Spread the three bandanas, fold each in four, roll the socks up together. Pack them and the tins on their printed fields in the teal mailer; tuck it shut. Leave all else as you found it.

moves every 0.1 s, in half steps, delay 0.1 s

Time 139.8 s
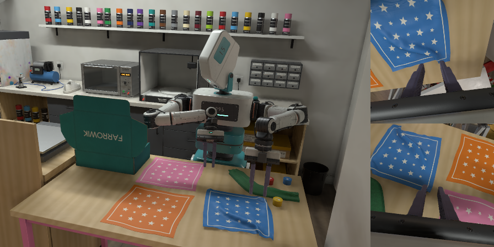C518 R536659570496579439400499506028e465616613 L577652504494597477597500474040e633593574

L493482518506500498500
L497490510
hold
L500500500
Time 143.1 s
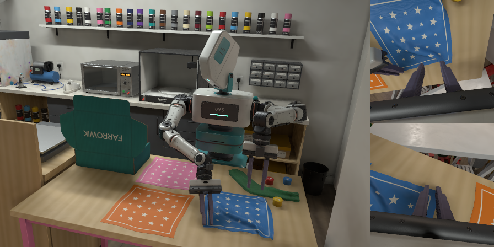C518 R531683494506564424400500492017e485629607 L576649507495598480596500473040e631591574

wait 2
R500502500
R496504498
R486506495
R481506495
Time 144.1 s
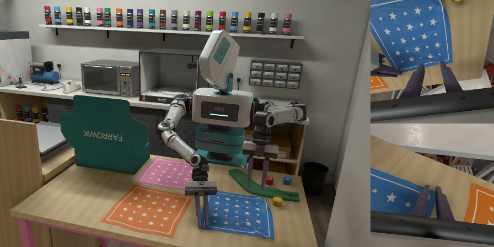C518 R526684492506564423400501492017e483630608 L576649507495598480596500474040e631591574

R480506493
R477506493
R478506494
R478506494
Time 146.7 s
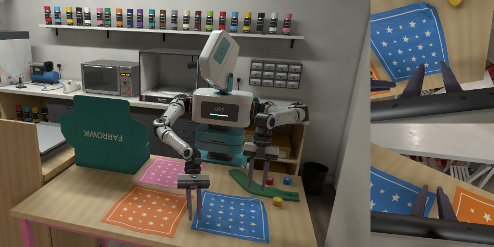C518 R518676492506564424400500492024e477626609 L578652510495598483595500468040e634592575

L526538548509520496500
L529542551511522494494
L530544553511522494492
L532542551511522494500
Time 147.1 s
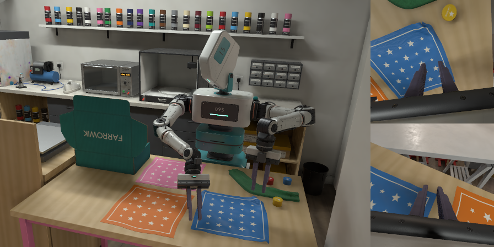C518 R518676492506564424400500492024e477626609 L583660520496599489589499454031e643595576

L530540550511522494497e531508511
L528538547509520496500
L523532540508516497500
L517524529506512498500
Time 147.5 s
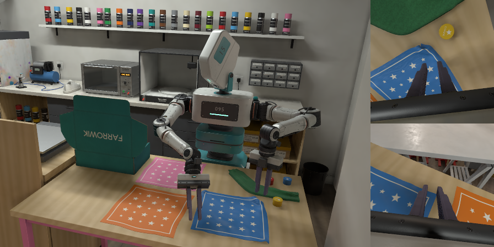C518 R518676492506564424400500492024e478625609 L590669531498600497580499440026e651597579

L512514519506508498500
L506506511503504498500
hold
L500500500
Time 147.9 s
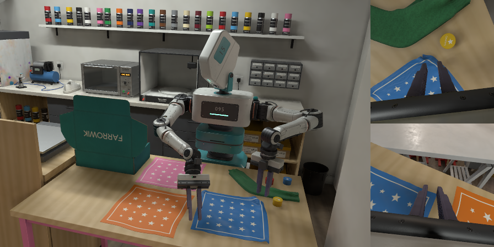C518 R518676492506564424400500492024e478625609 L593672536500600500576500435026e654599580

hold
hold
L500504503500496500500
L502508506500492500489
L504512509500486500500
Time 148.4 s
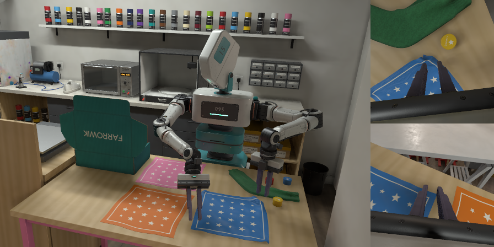C518 R518676492506564424400500492024e478625609 L593673537500600500577500437026e654599580

L507516512500482500481
L507522515500478500500
L507524515498478501495
L504526512500482503500
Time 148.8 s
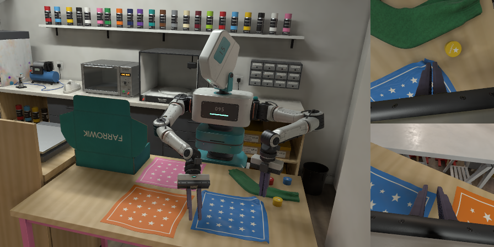C518 R518676492506564424400500492024e478625609 L594677539500600500586500448000e656601581

L503526510501486502500
L500526507500492500500
L501526504500496500500
L498520501
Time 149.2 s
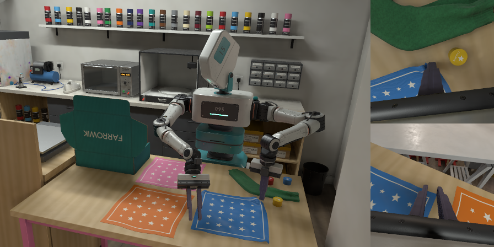C518 R518676492506564424400500492024e478625609 L595683541500600500590500456000e657603582

L497512500
L500506500
hold
L500500500
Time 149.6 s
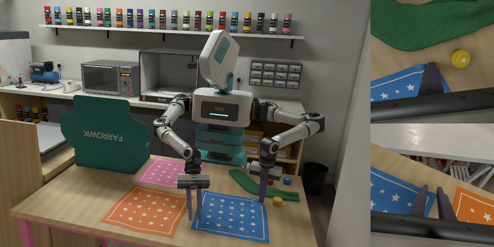C518 R518676492506564424400500492024e478625609 L595685542499600500590501457000e657604581

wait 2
L500502500
hold
L507504500
L513504500
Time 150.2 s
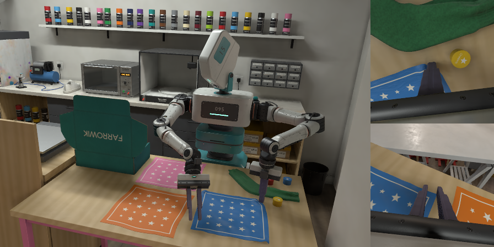C518 R518676492506564424400500492024e478625609 L595686542499600500590501457000e657604581

L516502501
L516502501
L516504501
L514504502
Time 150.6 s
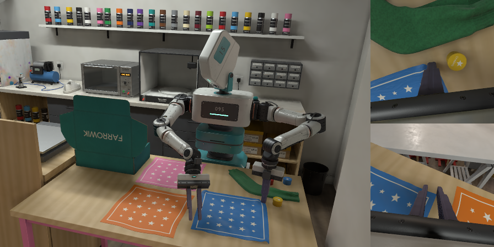C518 R518676492506564424400500492024e478625609 L598686542499600500590501457000e660605583

L516504501
L516504501
L511504501
hold
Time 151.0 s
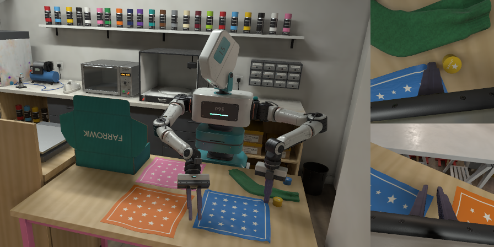C518 R518676492506564424400500492024e478625609 L601686542499600500590501457000e662605584

hold
hold
L500494500
L498484497500500497510
L494470492500500497508
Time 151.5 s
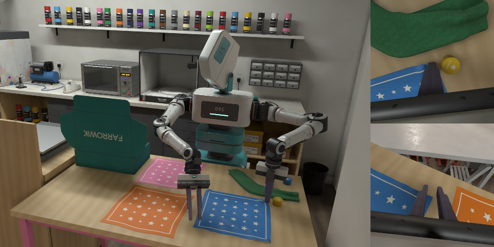C518 R518676492506564424400500492024e478625609 L601685542499600500590501457000e662605584

L493460490502500499514
L491454489
L491454489
L494464492499498498500
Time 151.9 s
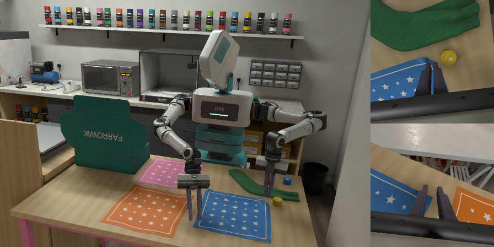C518 R518676492506564424400500492024e478625609 L599676539500600501590500457012e660602583

L496476495
L498490497
hold
L500500500
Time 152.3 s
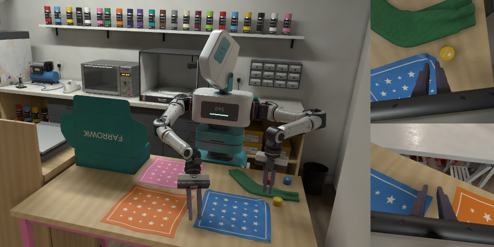C518 R518676492506564424400500492024e478625609 L599672538501600500590499457014e659600583

hold
L500500497
R502500499500502500500 L498498484496498501500
R503500500500504500500 L493496468492496503500
R504498502500508500500 L484494447486492505500
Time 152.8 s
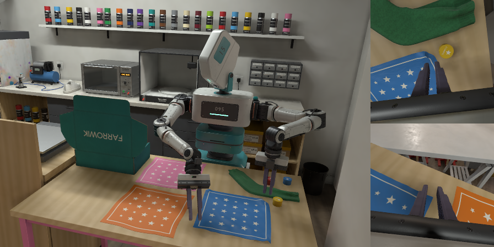C518 R518676492505564424400500493024e478625608 L598671536500600498591499458014e658600583

R506498501500510500500 L480492427480490507503
R507498502500510500500 L478490416477488510500e479494489
R505498504500510500500 L478490409474488509504
R507498502500510500500 L477492407474488509500
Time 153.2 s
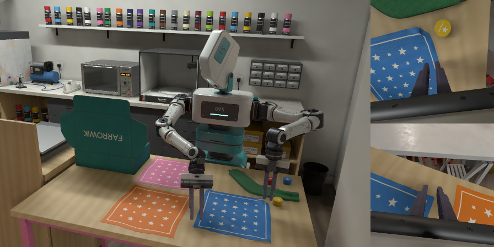C518 R519676492500564424400500500024e480625608 L594670520495599484594499466018e654600580

R507498502500508500497 L477498407474488509500
R508500504500506500500 L479506410473490508500
R506502505 L480512415475494507500
R505502504 L482518421476496505500
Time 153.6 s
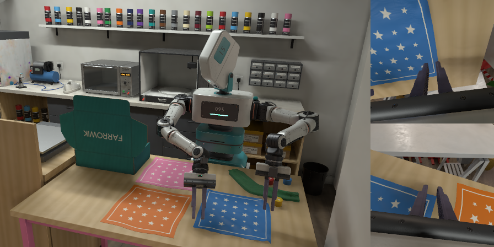C518 R521675493495564424400500506024e483625607 L589670500491593465596499474018e648601577

R504502502 L484520424476496505503
R505502504 L486520433479496506500
R505502504 L488518441482496506500
R504502502 L490514454485498504500
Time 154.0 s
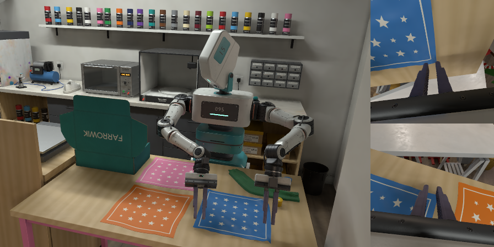C518 R522676494495564424400500506021e483625607 L586674484489587451597500477018e642606574

L494510469490500503503
L496504485494500502500
hold
hold
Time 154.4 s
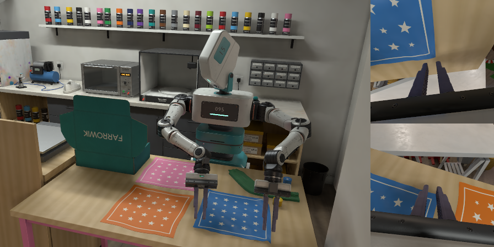C518 R522676494495564424400500506021e483625607 L584676478487583446597500477021e639609573

hold
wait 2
R500504500 L499506498
R499510498 L496512495
R498518497 L495518494
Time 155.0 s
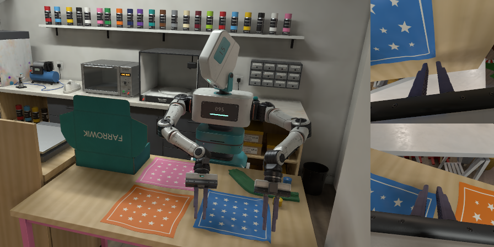C518 R522676494495564424400500506021e483626607 L584676478487583446597500478021e639609573

R496520495 L495522494499498498500
R496520495 L494524492
R496520495500502500500 L494522492
R496518495 L495518494
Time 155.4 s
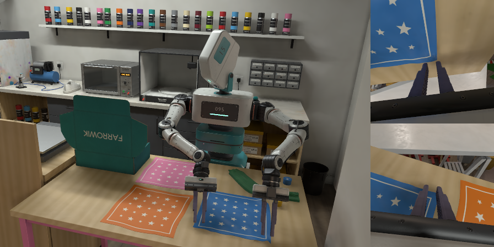C518 R522680493495565424400500506021e484628607 L583681477488583445598499478021e636611572

R499512498 L496514495
R499506498
hold
hold
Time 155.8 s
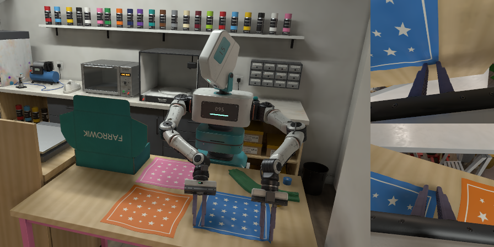C518 R521683492495565424400500507021e486629607 L582684476488583445598499478021e634613572

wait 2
L500502500
L500504500500500500492
L500504500
hold
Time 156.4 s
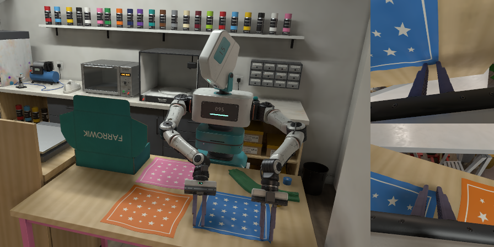C518 R521683492495565424400500507021e486629607 L582684476488583445598499478021e634613572

hold
L500502500
L500504500
L500506500500500500493
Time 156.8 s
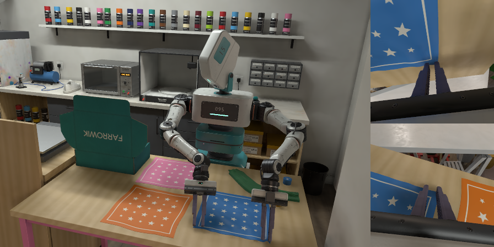C518 R521683492495565424400500507021e486629607 L582684476488583445598499478013e634614572

L500506500500500500493
L501508502500500500495
hold
hold
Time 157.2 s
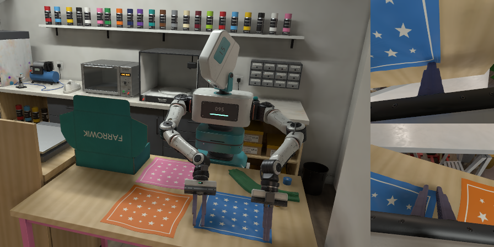C518 R521683492495564424400500507021e486629607 L582685475488582445598499478000e634614572

L503510500
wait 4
R500502500
R500506500
R500506500500500500492
hold
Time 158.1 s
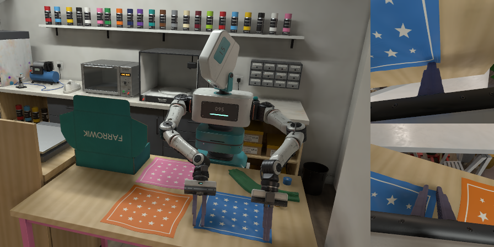C518 R521684492495564424400500507021e486629607 L582685475488582444598500478000e634614572

R500502497
R499506498
R502506499500500500494
R500508500500500500494
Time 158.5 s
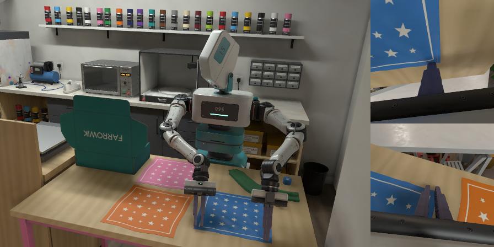C518 R521684492495564424400500507004e486629607 L582685475488582444598500478000e634614572

R500508500502500499495
R500510500
hold
hold
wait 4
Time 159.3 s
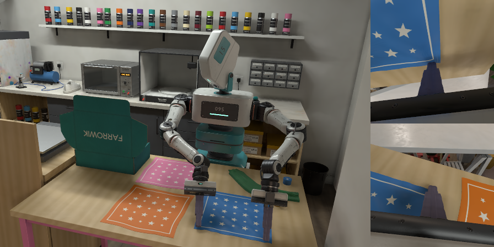C518 R521684492495564423400500507000e486630607 L582685475488582444598500478000e634614572

R502508499 L501506502
R502506499502500499510 L501504502503498500510
R502502499500498500509 L500500500503498500509
R504500499501498502521 L498496501503500500521
R504498499 L497494502
R506496498502500499526 L497494502502500499522
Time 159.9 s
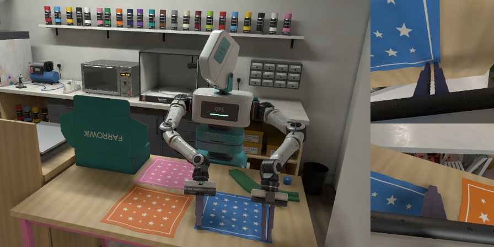C518 R521684492495564423400500506006e486629607 L582684476488583446598500479010e634614572

R504498499 L497498502
R504502499 L496504501
R502506499 L498506501
R500506500 L498506501
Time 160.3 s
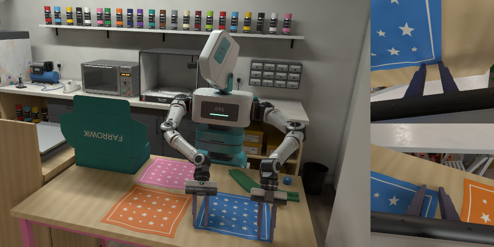C518 R523683492496565424400500506032e487629607 L581684476488584446598500479032e633613572

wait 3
L500502500
L500506500
L500508500500500500494
L500512500
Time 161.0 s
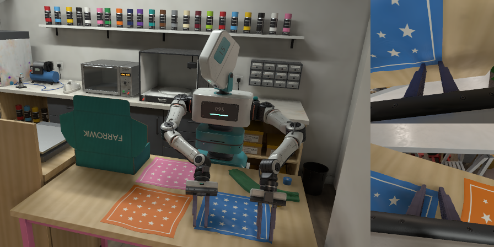C518 R523684492496564424400500506032e487629607 L581685476488583446598500479032e633614572

hold
hold
hold
hold
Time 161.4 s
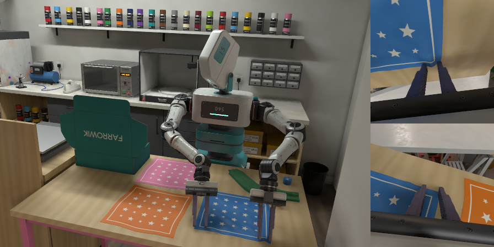C518 R523684492496564424400500506032e487629607 L581685476488583446598500479026e633614572

L500514500503500500494
hold
L501512502
hold
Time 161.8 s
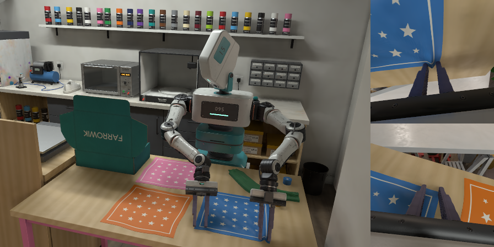C518 R523684492496564424400500506032e487630607 L581685476488583446598500479020e633614572

hold
hold
L501514502
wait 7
L503512500
hold
hold
L501514502
hold
hold
hold
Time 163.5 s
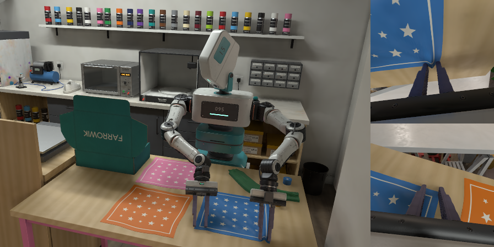C518 R523684492496564424400500506032e487629607 L581685476488583446598500479020e633614572

hold
hold
hold
hold
hold
hold
L503512500
hold
hold
L501514502
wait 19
L503514500502500499493
hold
hold
hold
